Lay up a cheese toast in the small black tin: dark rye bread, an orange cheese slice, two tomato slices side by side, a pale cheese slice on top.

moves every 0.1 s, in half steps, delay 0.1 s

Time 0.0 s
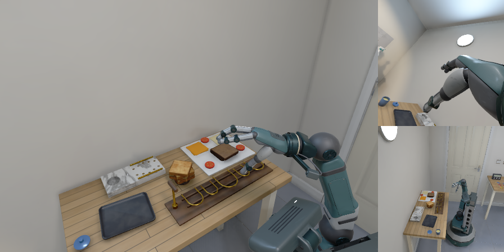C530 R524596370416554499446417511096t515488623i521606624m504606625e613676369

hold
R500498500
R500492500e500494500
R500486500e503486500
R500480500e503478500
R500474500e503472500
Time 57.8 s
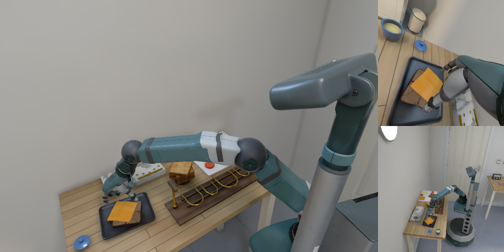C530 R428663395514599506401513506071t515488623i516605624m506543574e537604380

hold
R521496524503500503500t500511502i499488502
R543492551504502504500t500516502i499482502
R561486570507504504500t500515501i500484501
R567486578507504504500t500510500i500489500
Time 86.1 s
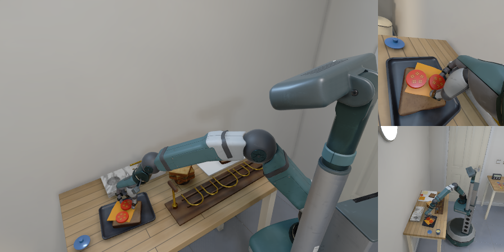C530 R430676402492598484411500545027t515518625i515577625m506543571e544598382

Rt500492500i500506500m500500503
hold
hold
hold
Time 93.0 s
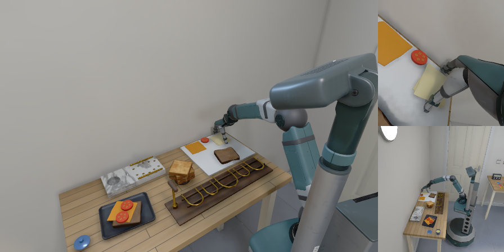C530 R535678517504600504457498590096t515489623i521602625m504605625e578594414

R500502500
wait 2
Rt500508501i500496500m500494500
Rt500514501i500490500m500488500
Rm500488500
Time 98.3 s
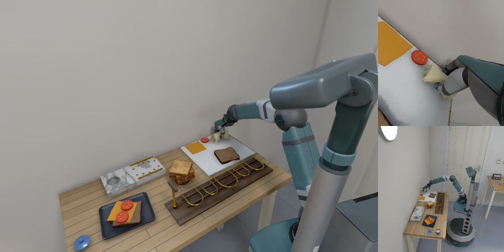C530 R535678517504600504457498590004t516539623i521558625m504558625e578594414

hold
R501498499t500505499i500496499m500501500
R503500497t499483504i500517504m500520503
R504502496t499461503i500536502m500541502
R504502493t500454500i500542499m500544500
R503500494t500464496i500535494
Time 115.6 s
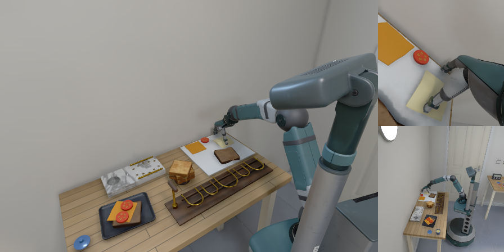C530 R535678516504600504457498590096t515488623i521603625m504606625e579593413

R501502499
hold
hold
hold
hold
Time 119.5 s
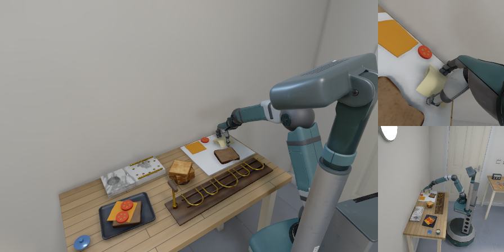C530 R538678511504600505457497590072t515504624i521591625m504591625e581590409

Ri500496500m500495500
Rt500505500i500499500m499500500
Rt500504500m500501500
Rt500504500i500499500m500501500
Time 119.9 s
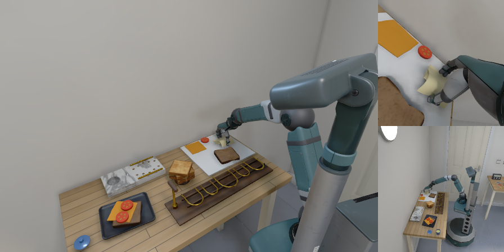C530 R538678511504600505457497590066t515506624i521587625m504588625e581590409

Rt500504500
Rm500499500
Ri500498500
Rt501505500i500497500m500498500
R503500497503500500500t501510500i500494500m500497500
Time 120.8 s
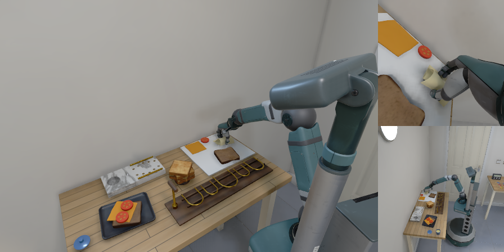C530 R539678510503600508457494590040t516524623i521576625m504581625e582589406

R503496494509500502500t500509499i500491499m500493500
R504496496506500503500t500507499i500493499m500494500
R505496494506500503500t500506499i500494499m500494500
R504496493506500503500t500502500i500497500
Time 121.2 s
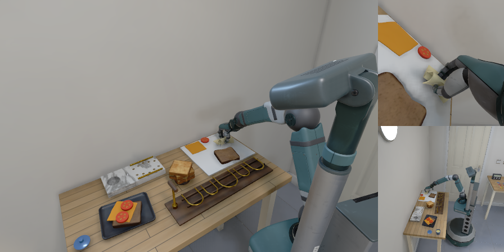C530 R539677509501599513457489590022t516533622i521567624m504574624e582588404

R504496493506500503500t500499501i500499501
Rt499496502i500501501
Rm500499501
Rt500497501
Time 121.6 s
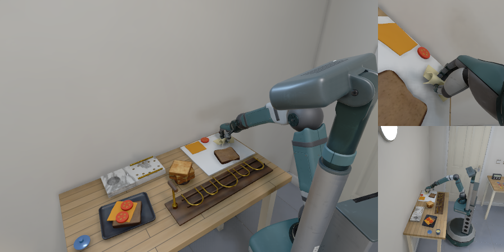C530 R540676508500599517458484589020t516533623i521565625m504570624e583587402

hold
Rm500499500
Ri500499500
R503498497t500505499i500496500m500497500
R504498493t501511497i500493499m500496499
R505498491t501513496i500492498m500495498
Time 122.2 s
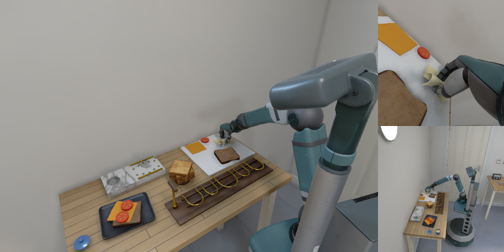C530 R540676508500599517458485589020t516531624i521565625m504568625e583587402

R504498493499500499500t501511497i500493498m500496499
R505498494497500497500m500497499
R504498496496500499500i500496499m500498500
R503498497496500499500t500505499i500495499m500497500
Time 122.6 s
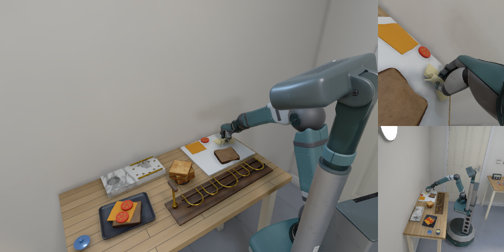C530 R541676506501599516458486589004t517542621i521559624m504563624e584586401

R503500497
R501500499499500499500t500506498i500494498
R501498499497500500500t500507498i500493498m500497499
hold
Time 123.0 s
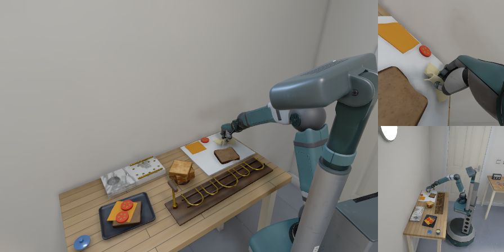C530 R542676505501599514458488590003t517542622i521559624m504561624e584586401

R500500500499500499500i499493498
hold
Rt500507497m500497499
Ri500492497
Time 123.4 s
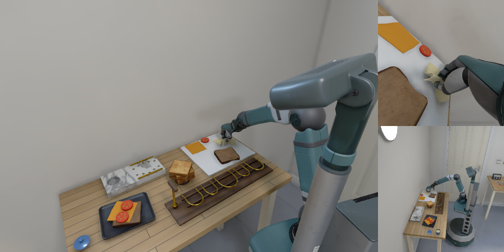C530 R542676505502599512457490590002t517542622i521558624m504560624e584586401

hold
hold
hold
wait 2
R487486496500498500500
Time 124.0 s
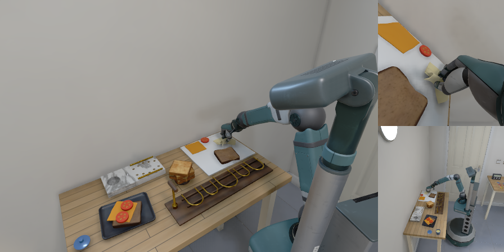C530 R542676505502599512457489590001t517542622i521558624m504559624e584586401

R473470492500494500500
R458454487499490499500
R445444483499488499500
R431440476499486499500
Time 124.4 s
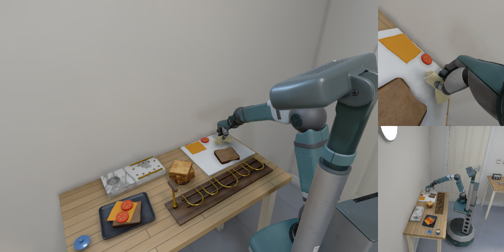C530 R535668503502599512453490588001t517542622i521558624m504559624e584585399

R420442466497484500500
R413454457497482500500
R405468450499480499500
R402482445499478499500
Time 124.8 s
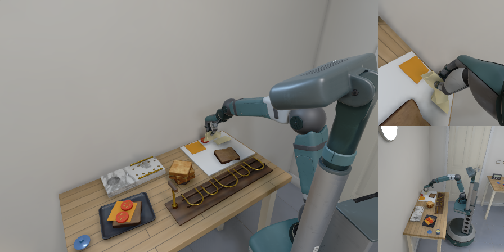C530 R518657495501599511442492581001t517542622i521558624m504559624e581585395

R403492440499478499500
R406496440499478499500
R405496439499478499500
R403496437497480500500
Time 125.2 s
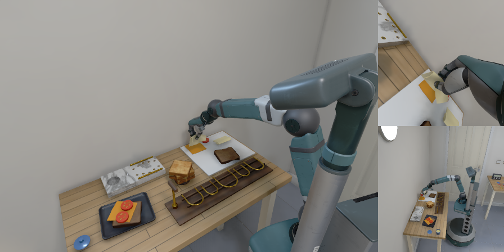C530 R495655482501599510428494569001t517542622i521558624m504559624e575586394

R404496436497480500500
R409496434500480500500
R413498430500480500500
R416498422499480499500
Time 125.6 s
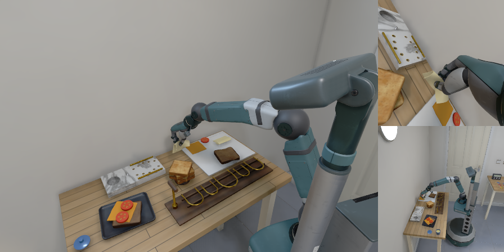C530 R476654468500600509418495557001t517542622i521558624m504559624e568588394

R420500418499480499500
R426500415499480499500
R429500412499480499500
R431500409499480499500
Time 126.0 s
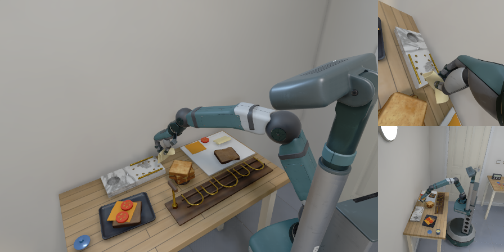C530 R460655450501600508410497544001t517542622i521558624m504559624e561589391

R433500407500480500500
R435504407500480500500
R438508407499480499500
R442514403499480499500
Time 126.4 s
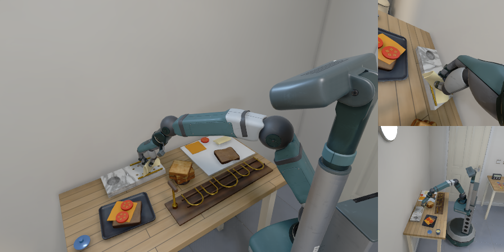C530 R446655431500600508405498530001t518542622i521558624m504559624e555592387

R446518401499482499500
R452522401499482499500
R458528400499482499500
R461528406500482500500
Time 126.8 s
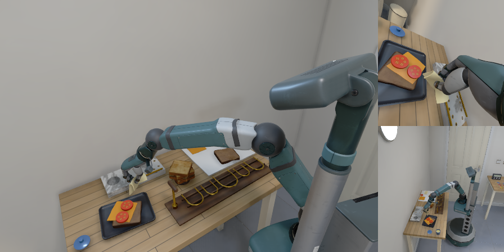C530 R436660413501600508402500518001t518542622i521558624m504559624e550594384

R467524417500484500500
R477518436500490500500
R485512457499494501500
R490506475500496500500
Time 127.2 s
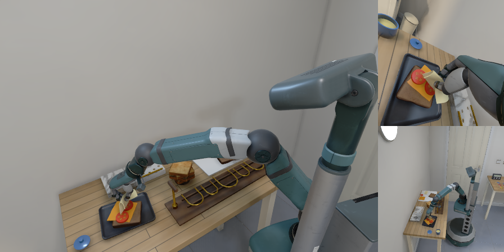C530 R430665397500600508400500508001t518542622i521558624m504559623e545597379

R495504485
hold
R500500497499500501500
hold
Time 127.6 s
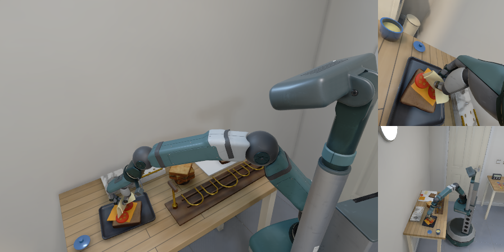C530 R429665395501600508400500506001t518542622i521558624m504558623e544597379

R500500500500500500500
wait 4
R500498500
R494498497t499501500i499498500m500504501
R489500498t497477505i500520504m500523504
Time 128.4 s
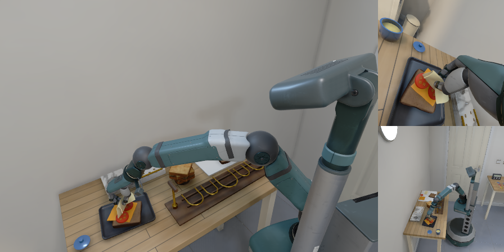C530 R429665395500600507400500506002t517542622i521559624m504559624e543598379

R489500498t498456503i500537502m500535504
R492498500t499451500i500541499m500537501
R497500500t500465497i500528497m500525499
Ri500514497m500515498
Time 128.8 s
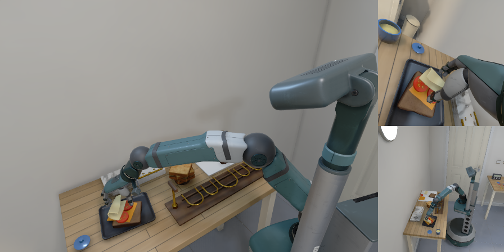C530 R427665395500600507400500506082t515499625i521597626m504596627e542599379

R500502500m500507498
R500502500
R500506500
R500506500
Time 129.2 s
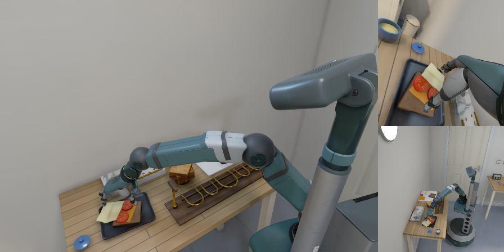C530 R427666395500600507400500506096t515488623i521605624m504606625e542599379

R500506500
R500506500
R501506499
hold
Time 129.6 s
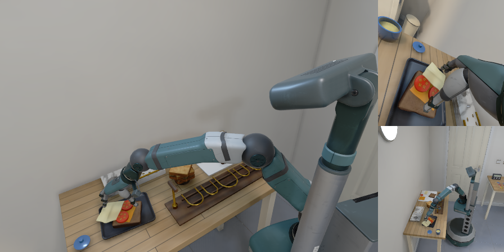C530 R426667395500600507400500506096t515488623i521605624m504606625e541599379

hold
hold
R501498501
hold
R500494500
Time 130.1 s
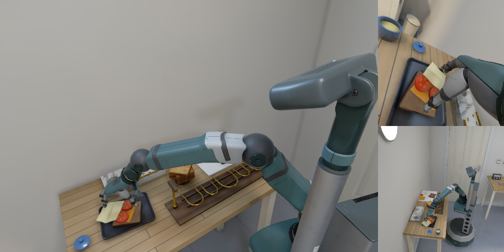C530 R427667395500600507400500506096t515488623i521605624m504606625e542599379

R500490500
R500482500
R500474500
R500464500
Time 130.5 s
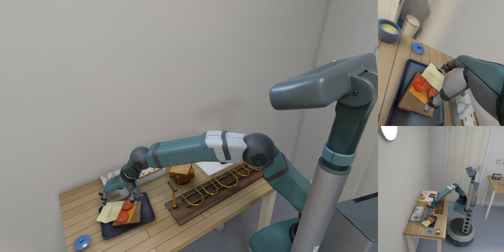C530 R427664395500600507400500506096t515488623i521605624m504606625e542599379

R500452500
R501442501
R501434501
R500432500
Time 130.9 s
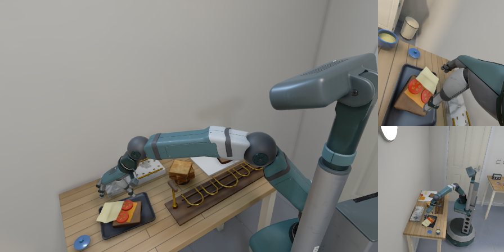C530 R427651395500600507400500506096t515488623i521605624m504606625e543598379

R500438500
R500456500
R500474500
R500488500
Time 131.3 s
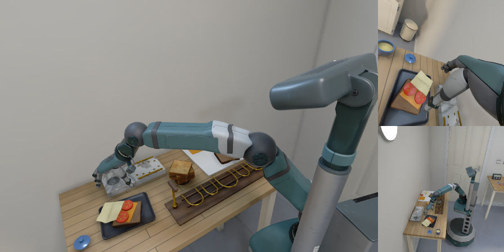C530 R427641395500600507400500506096t515488623i521605624m504606625e543598379

hold
hold
R504520493499502499500t500515501i500488501m500487500
R508540485496504499500
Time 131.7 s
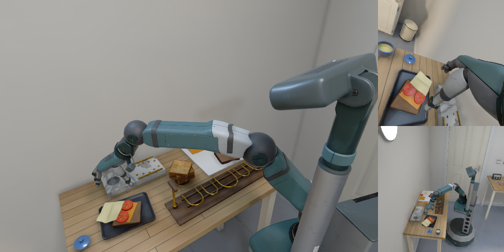C530 R427641394500600507400500507096t515489623i521605625m504606625e543599379

R512552481494504497500t500514500i500488500m500488500
R513556479494504497500t500511499i500490499m500488500
R513560479494504497500t500506500i500489500m500488500
R510560480496504499500t500507500i500495500m500495500
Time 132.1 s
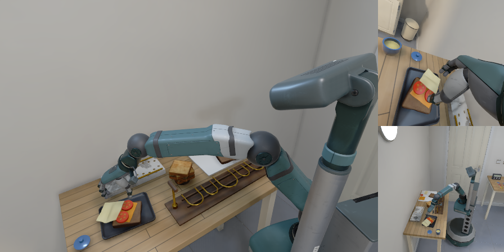C530 R429655390502600503401502510062t515508624i521586625m504586625e545597377

R509556484496504499500i500496500m500496500
R507552490494506497500t500509500i500495500
R503544494494506497500t500501500i500498500
R501536499496506499500t500509500i500494500m500496500
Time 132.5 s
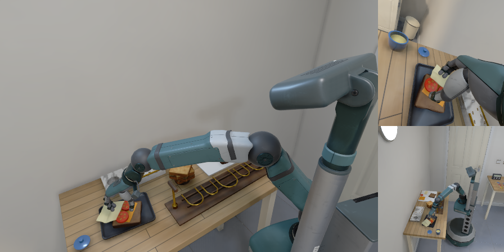C530 R431666387504600499401504514051t515515624i521580625m504582625e544597377

R500528500t500497500i500501500m500499500
R500522500499502499500
R500512500
hold
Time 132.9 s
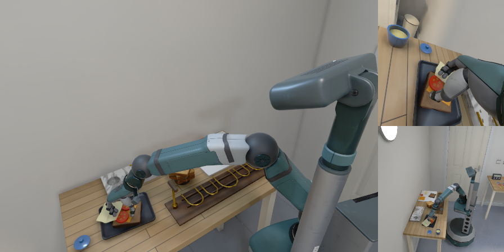C530 R431671387505600497401505516052t515514624i521581625m504581625e543598377

hold
hold
R503504500
R504510498
R503510500
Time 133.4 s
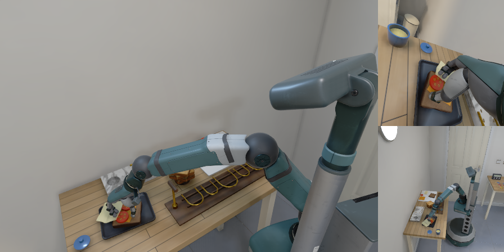C530 R431672387504600497401505516054t515512624i521581625m504581625e543598377

R503508500
R501506501
hold
R500502500
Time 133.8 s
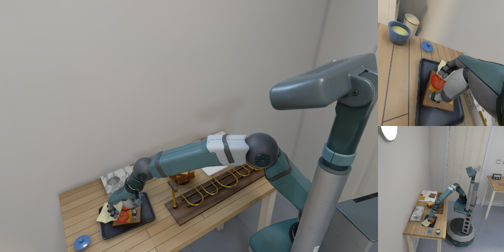C530 R431673387504600497401505516054t515512624i521581625m504581625e543598377

hold
hold
R500502500
hold
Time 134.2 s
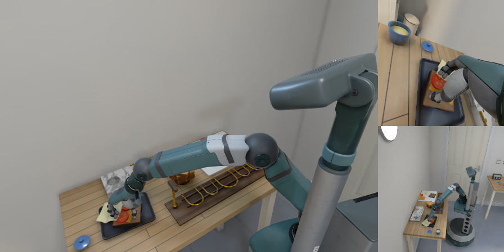C530 R431674387504600497401505516054t515512624i521581625m504581625e543598377

R503502500
hold
R506502500
R508502500
